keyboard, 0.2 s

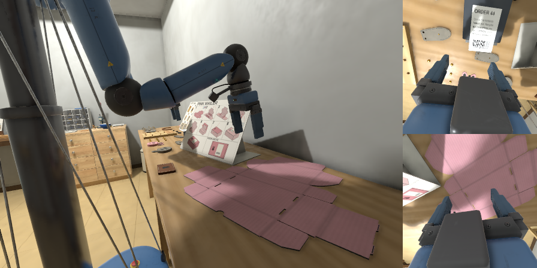R 141 103 564, 16 98 7, 37 0 -93, 94. L -180 103 1254, 16 99 6, 37 0 -93, 94. Base. Camera 264, -1 18 98, 100 7 0

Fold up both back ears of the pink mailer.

B -7 -44 0.5
